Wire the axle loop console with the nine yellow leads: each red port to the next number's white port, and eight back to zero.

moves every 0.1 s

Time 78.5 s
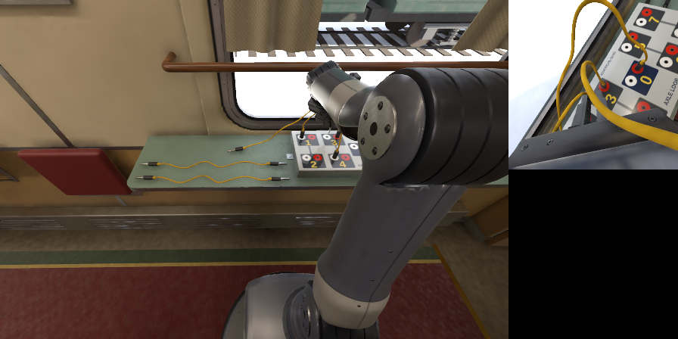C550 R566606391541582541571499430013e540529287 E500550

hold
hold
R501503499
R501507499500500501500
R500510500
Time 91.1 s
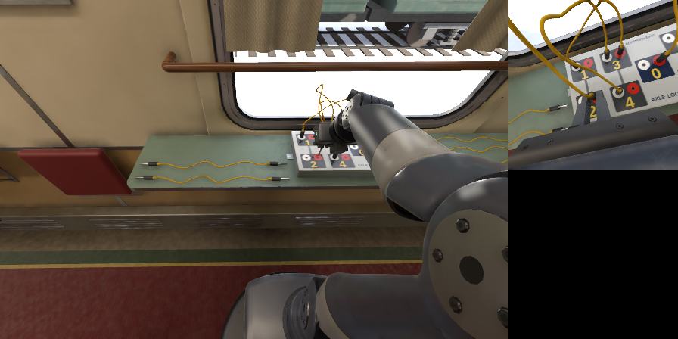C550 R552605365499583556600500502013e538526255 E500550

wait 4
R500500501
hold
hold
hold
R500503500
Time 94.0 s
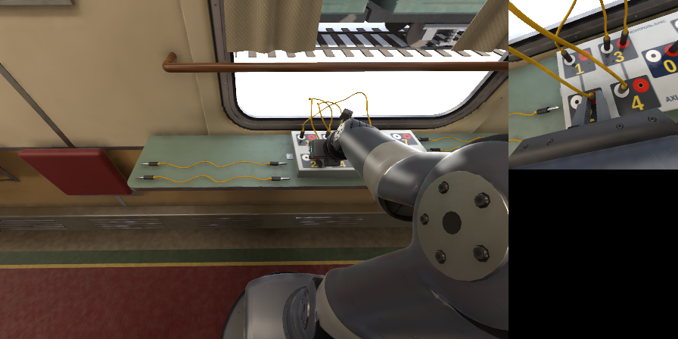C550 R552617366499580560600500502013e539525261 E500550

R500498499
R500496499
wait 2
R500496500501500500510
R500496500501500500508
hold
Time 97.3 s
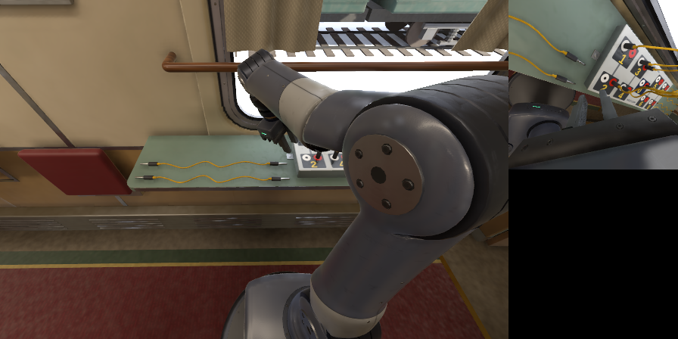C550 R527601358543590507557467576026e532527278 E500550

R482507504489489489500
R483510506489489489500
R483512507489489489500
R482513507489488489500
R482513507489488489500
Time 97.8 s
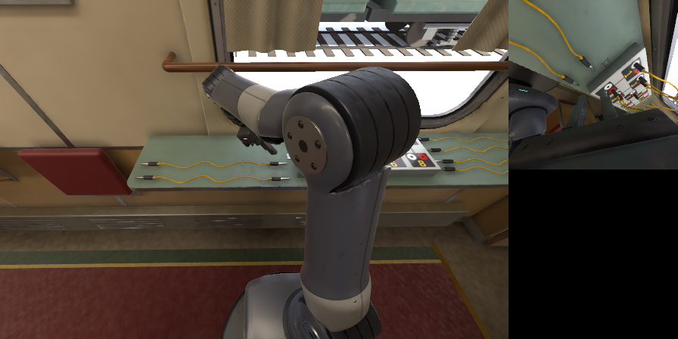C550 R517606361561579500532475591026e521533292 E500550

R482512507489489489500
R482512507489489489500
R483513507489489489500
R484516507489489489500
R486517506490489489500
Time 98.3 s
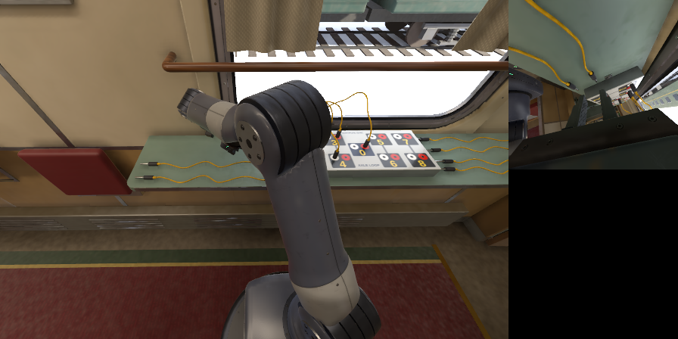C550 R507613366576565499509491599026e508542303 E500550

R489514504492491492500
R493510503495495495500
R497505501498497497500
R500502500499499499500
R501499499
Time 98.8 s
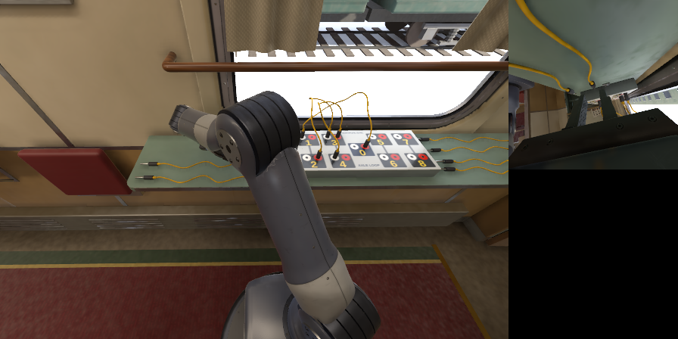C550 R503618367582557501499500600026e502547307 E500550

hold
hold
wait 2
R502499499
hold
R501499500
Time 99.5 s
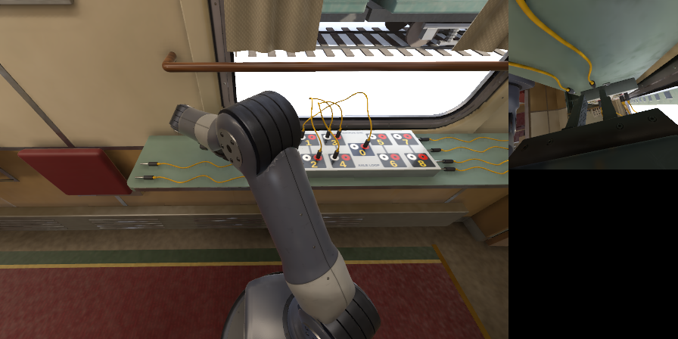C550 R503618367582557501499500600026e502547307 E500550

hold
hold
R509502499
R518505499500501500500
R527509498501502500500
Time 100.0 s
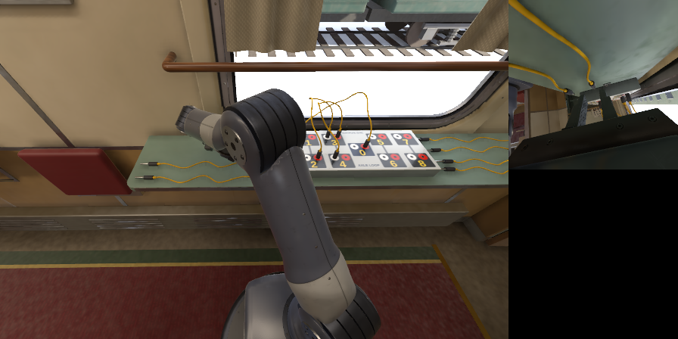C550 R508620367582557500500500600026e504546307 E500550

R531513498501503500500
R528515499
R519515499
R510512499
R504508499
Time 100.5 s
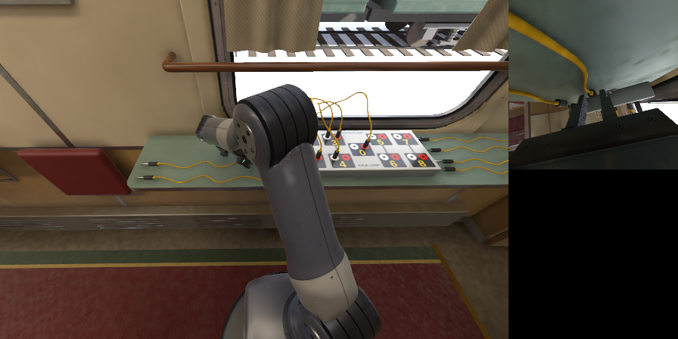C550 R518627367582557499502499600026e508546309 E500550

R502504499
hold
hold
R501500500500500500474
hold
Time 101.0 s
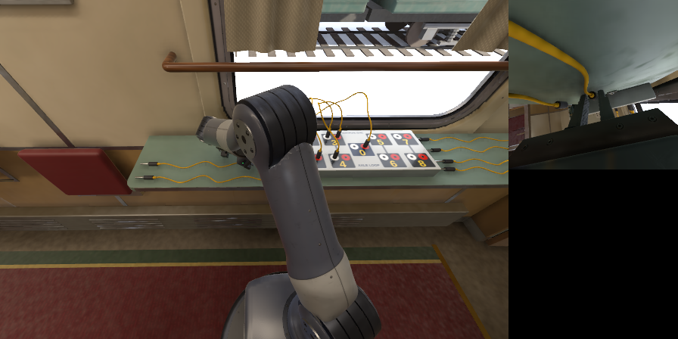C550 R518628367582557499502499600016e508546309 E500550

hold
R501500499500500501500
hold
hold
R501498500501501501500
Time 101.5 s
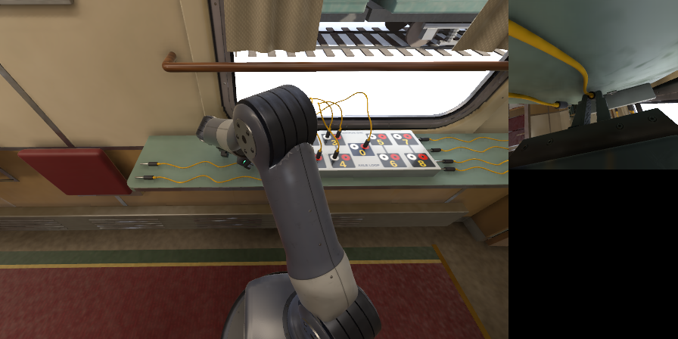C550 R518628367582557499502499600012e508546309 E500550

R501493500504503502500
R501486501508505503500
R502480503511507505500
R503480505513509506500
R503483506514510507500
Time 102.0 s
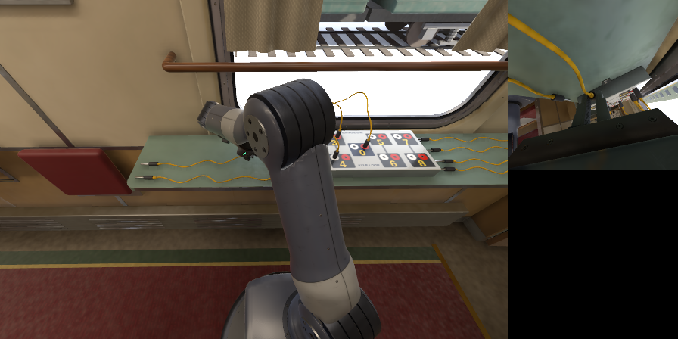C550 R519620368577564500515482597012e512542305 E500550

R503486508515510507500
R504487509515509507500
R505488508514509507500
R505488507514509508500
R506488507514510508500
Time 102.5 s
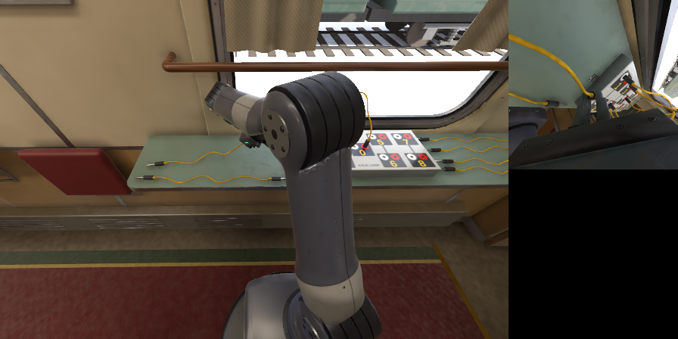C550 R521614373569573505534462586012e517538301 E500550

R506488508514509508500
R507489508514509508500
R508491507514510508500
R510493507514510509500
R511494507513509509500
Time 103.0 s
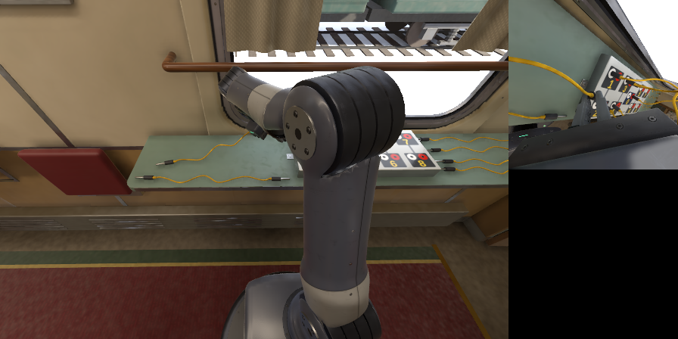C550 R525609377557581515557448564012e523534296 E500550

R512494507513509509500
R513495507513510509500
R513495506513510510500
R512495506513510510500
R514495506512510510500
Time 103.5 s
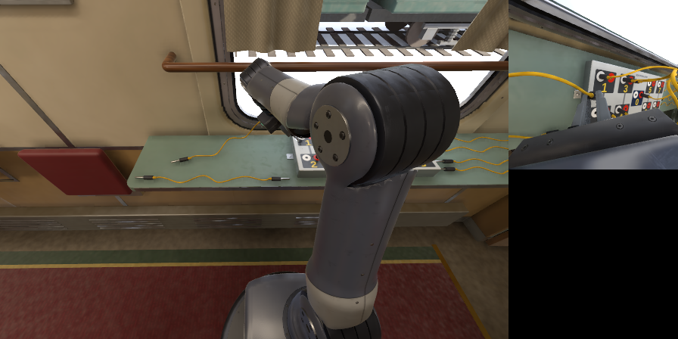C550 R531607381547585524574447541013e529531290 E500550

R514496505512510510500
R515496503512510510500
R516497500511510510500
R518497499511511510500
R518498498511512510500
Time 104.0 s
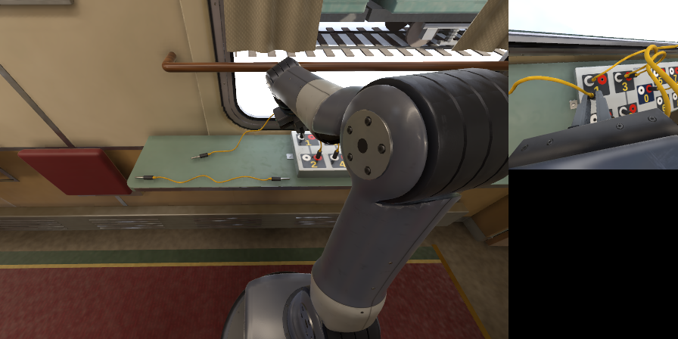C550 R540605382536586536590458511013e534528283 E500550

R518498498511512510500
R516499500510511510500
R515499503509512511500
R512499506509513511500
R510499509509513510500
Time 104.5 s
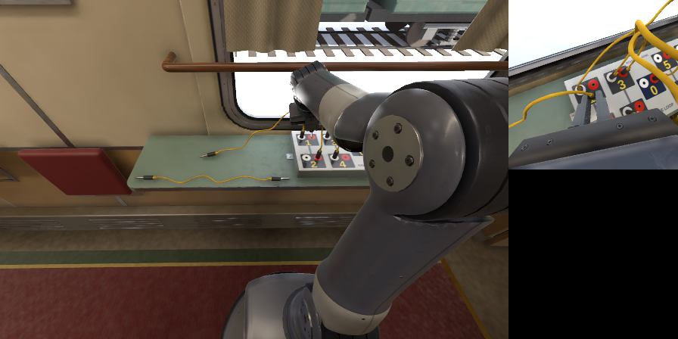C550 R547605384528586543596475487013e538527278 E500550

R508500510509513510500
R508501511509513510500
R508500511509513509500
R507500509508511508500
R505500507506508506500
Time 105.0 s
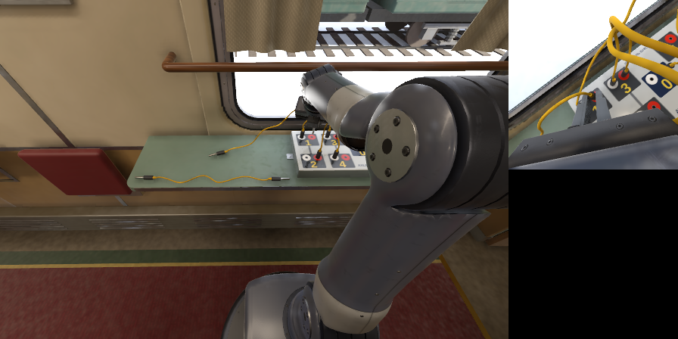C550 R551605389525583551592496462013e539527280 E500550

R503500504503505504500
hold
hold
hold
hold
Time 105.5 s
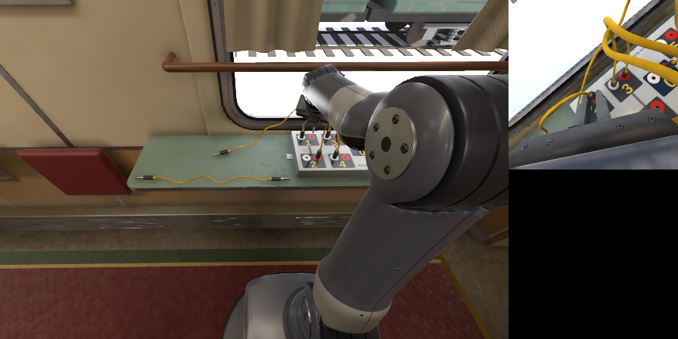C550 R552605390524582552591500458013e539528281 E500550

hold
R500500499
hold
R500500500
hold
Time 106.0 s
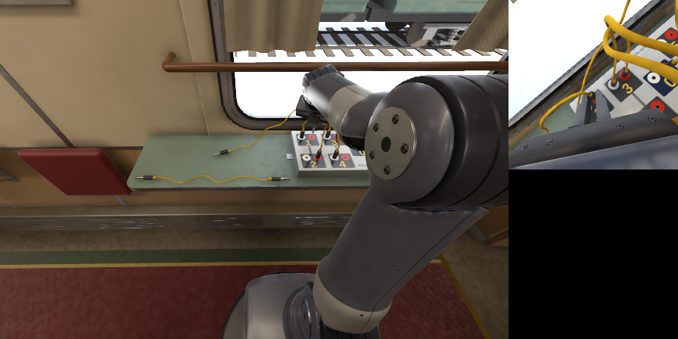C550 R552605390524582552591500458013e539528281 E500550

hold
hold
R501503499500499499500
R501508499499498499500
R500511499499498499500
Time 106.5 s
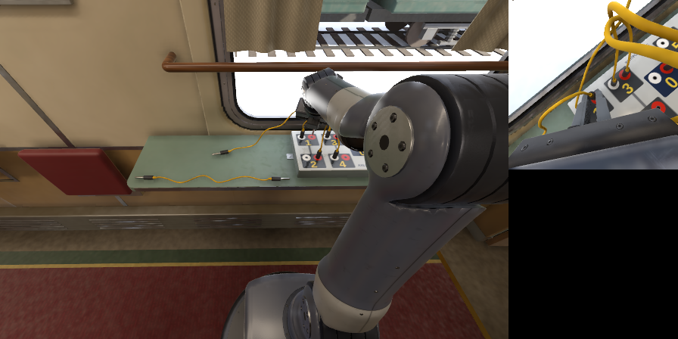C550 R552608390524582551591498460013e539528281 E500550

R500511500
R500509500500499499500
R501506500
R501503499
hold
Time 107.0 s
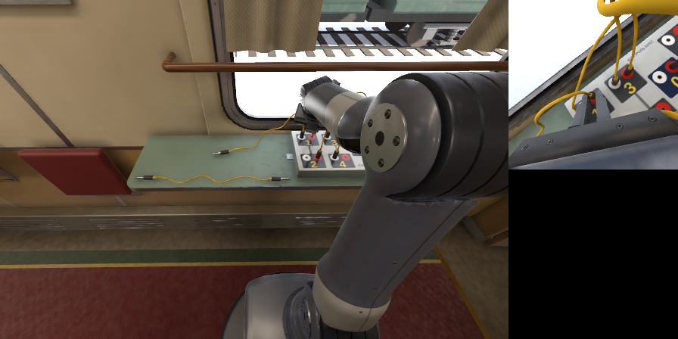C550 R552611390524582552592498461012e539528283 E500550

hold
hold
R501505499
R501510499
R501516499
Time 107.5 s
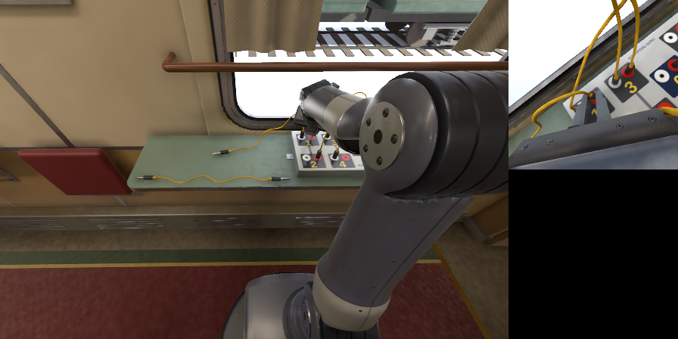C550 R552614391524582552592498461013e539528284 E500550

R501521499
R501521499
R501520499
hold
R501514499
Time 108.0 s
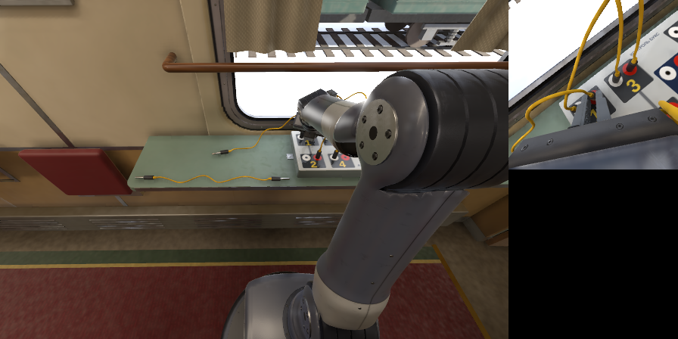C550 R552617391525580554592498461013e539529286 E500550

R501506499
R501498499
R501496499
hold
hold
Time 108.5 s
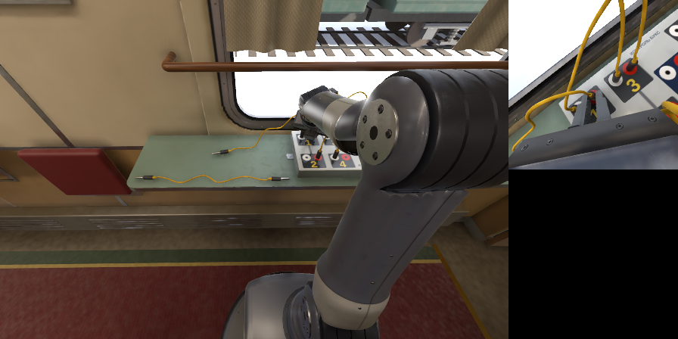C550 R552617390524582551592498461013e539529285 E500550

R501496499500500500510
R501496499500500500508
hold
R498500497
R496500492
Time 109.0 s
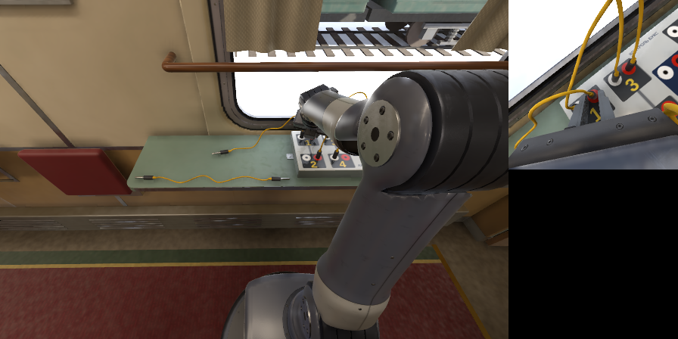C550 R551616389524582551592498461021e539529285 E500550

R491498486500501501500
R484496480499502503506
R474494480496504506500
R465492483494507510500
R463493487492508512500
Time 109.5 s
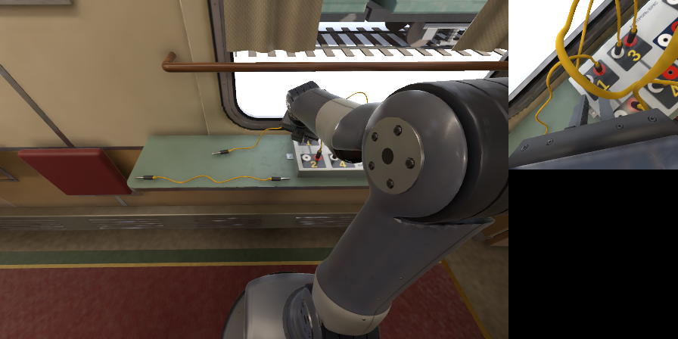C550 R538613381519588545588505453021e537527278 E500550

R467493489491509514500
R474495491491509514500
R480496493492509514500
R483497494492509514500
R485496494492509514500
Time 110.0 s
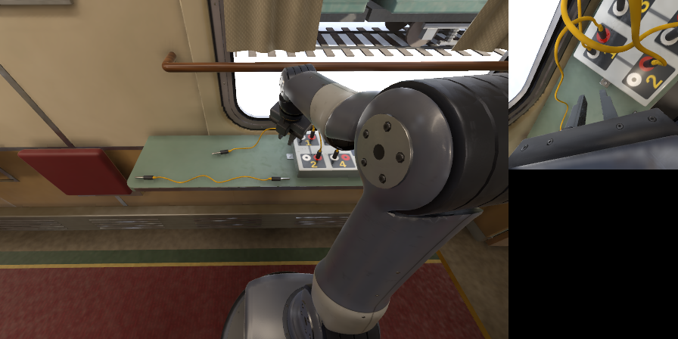C550 R526611376501596528576518437027e536527280 E500550

R486496494491509514500
R486497494491509514500
R486497494492509514500
R485496493492509514500
R486496493492509514500
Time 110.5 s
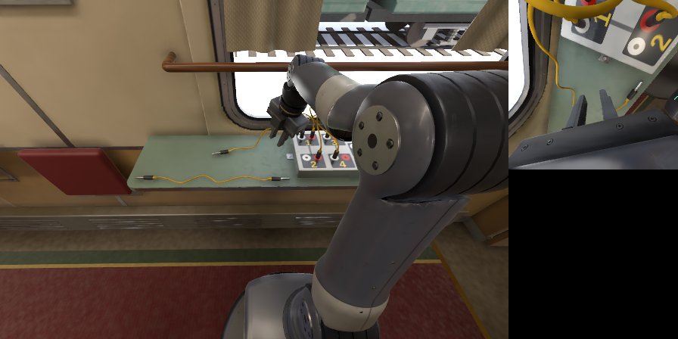C550 R518609373479597515558524422027e537528283 E500550

R486497493491509514500
R485497494491509514500
R485497495492509514500
R486499498492509514500
R486502502492509514500
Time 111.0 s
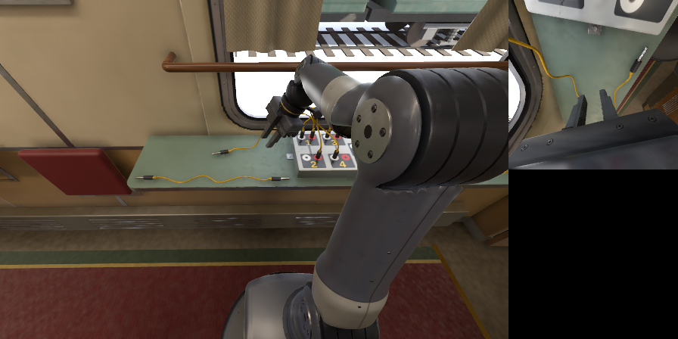C550 R510608371457590505537523410027e538529287 E500550

R485504505491509514500
R485504507491509514500
R484505508492509514500
R485505508492509514500
R485505508492509514500
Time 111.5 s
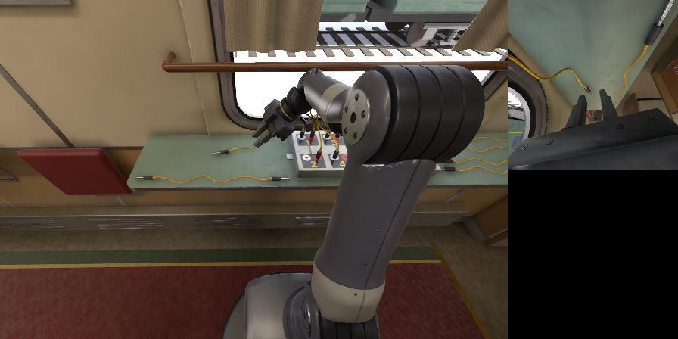C550 R501611375435576501516515402027e539532296 E500550

R485505508492510514500
R486507507492509513500
R487510506492509513500
R489511505493508511500
R492509504495506508500
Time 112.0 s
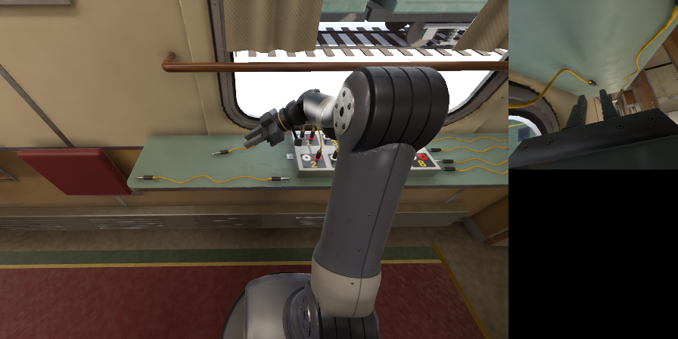C550 R494616379420560503498502400027e540536304 E500550

R496505502498503505500
hold
R501499499500500501500
hold
hold
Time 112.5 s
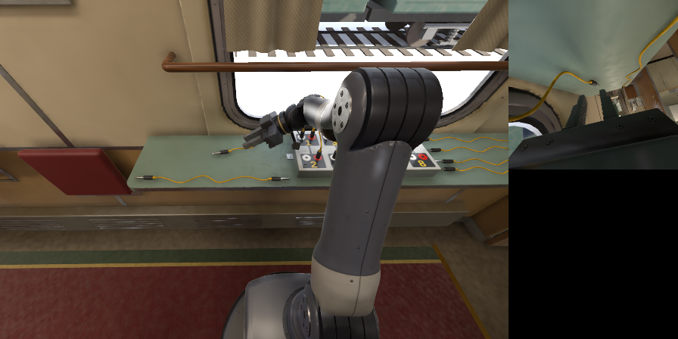C550 R493617379418557504496501400027e540537306 E500550

R498500500
R491503500500496500500
R482506501500492500500
R471511502500487500500
R465514502500485500500
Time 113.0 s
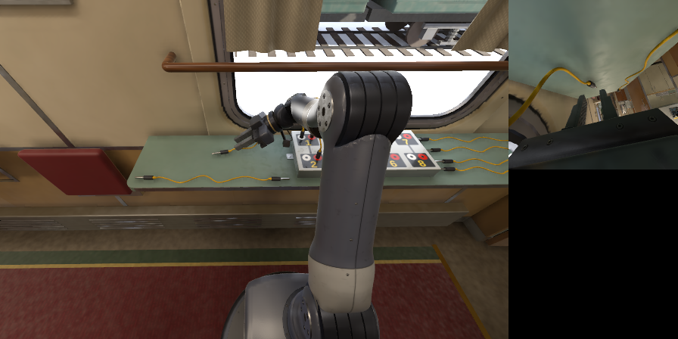C550 R483621380418557492511500401027e537541312 E500550

R468518501500487500500
R478517500500492500500
R488514499
R496509499
hold
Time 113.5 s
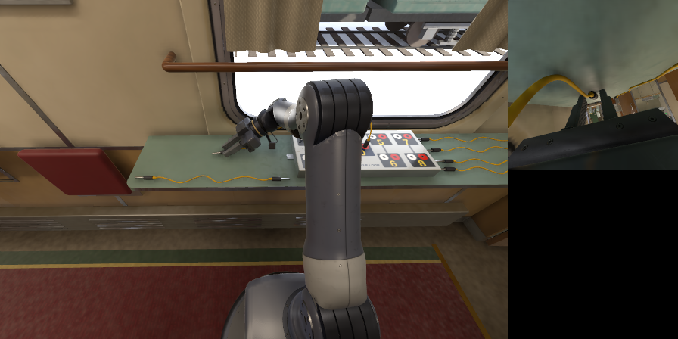C550 R475628380420557483521500402027e531548320 E500550

R501500499
hold
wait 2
R500499499500499500474
hold
hold
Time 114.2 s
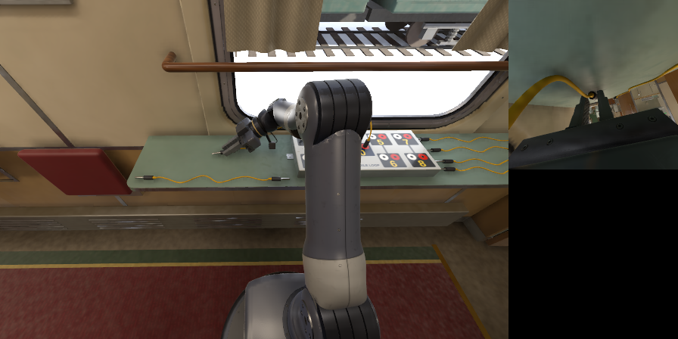C550 R475628380420557483521500402014e531548320 E500550

hold
R501500500
hold
R501499500501500500500
R501495500503500499500
R500490500506499498500
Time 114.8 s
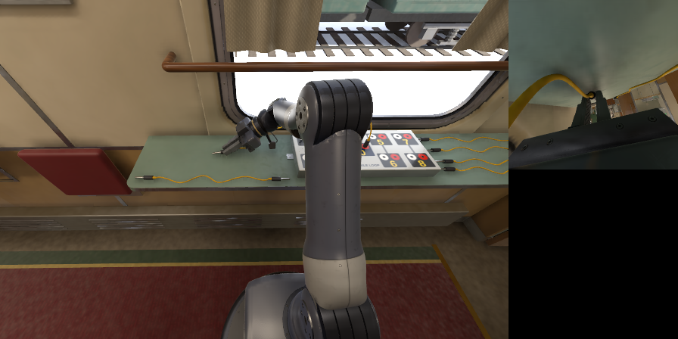C550 R475628381420558483521501402013e531547320 E500550

R501484499510496496500
R503480499514494494500
R506482498516494492500
R509486497517494492500
R512489497517494492500
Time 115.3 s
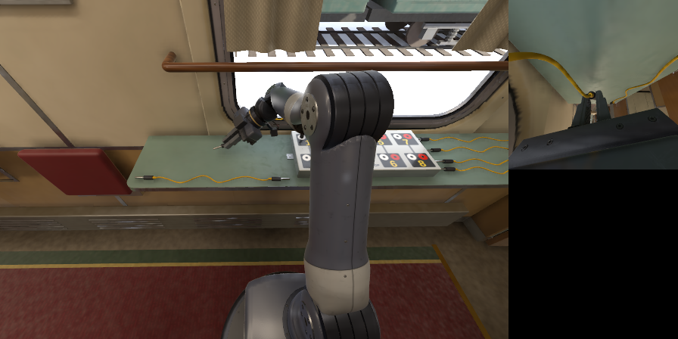C550 R477620380429570493532523408013e531540310 E500550

R514490496516495492500
R514490495516495492500
R513491495516494492500
R513491494516494491500
R514490494516495490500
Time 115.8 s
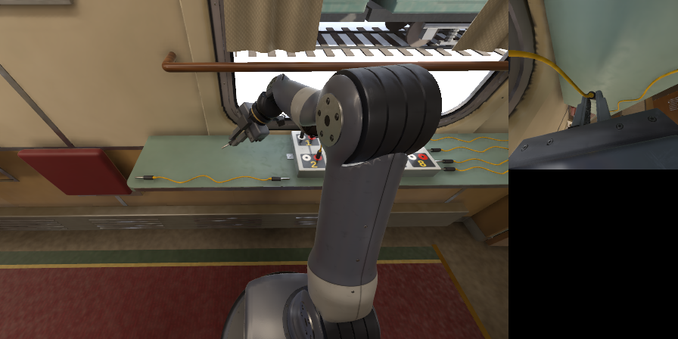C550 R484615378440580509546543422013e533533297 E500550

R514490494516495490500
R514490494516495490500
R514490493515495490500
R515490492514496490500
R515490492514496489500
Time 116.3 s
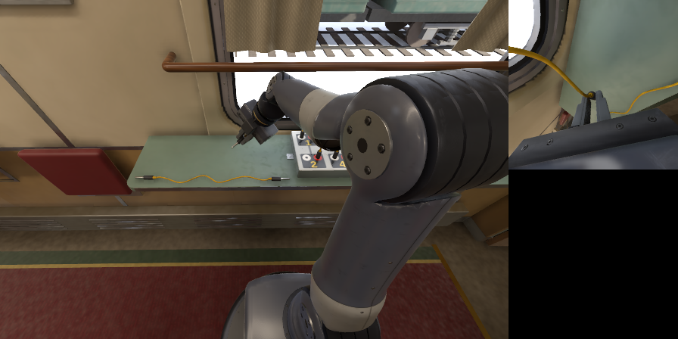C550 R491610375454584528561553441013e535528282 E500550

R516490492514495488500
R516490492514495487500
R517490491513495487500
R517490491512494487500
R518490491511494486500
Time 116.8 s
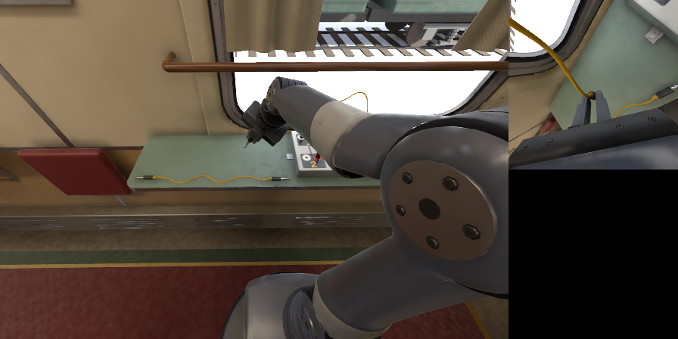C550 R500604371471584546579548462013e538526267 E500550

R520490491510494485500
R523491491509493485500
R532495490507493484500
R541500489506492484500
R548503488504491484500
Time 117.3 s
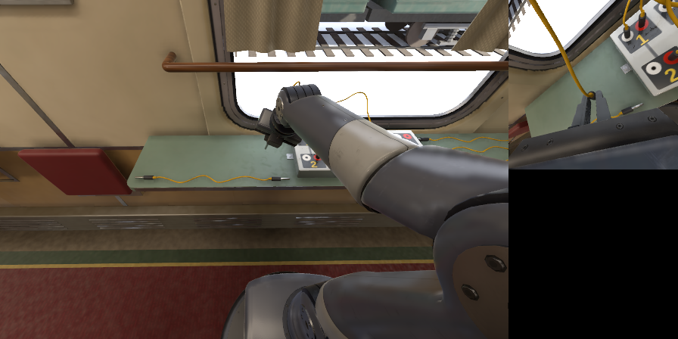C550 R515601365487582556594528480013e541526254 E500550

R551505488503491484500
R552507494502490484500
R549508502501490486500
R537507508500492489500
R524506510500494492500
